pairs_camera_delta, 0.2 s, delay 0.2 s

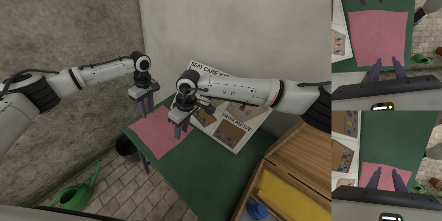R 68 100 535, 0 71 71, -69 52 -51, 40. L -92 11 606, 0 71 70, -64 54 -55, 40. Base. Head 8 46. Camera 537, 0 -69 -72

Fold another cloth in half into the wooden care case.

R: position x=-17 y=+1 z=+12 rotation rx=+1.0 ry=+2.4 rz=+2.5 | L: position x=-6 y=-24 z=+50 rotation rx=+1.5 ry=+4.8 rz=+5.1 | base forward=+0 left=+0 turn_left=+0.0 | head pan=-0.1 tilt=+0.0
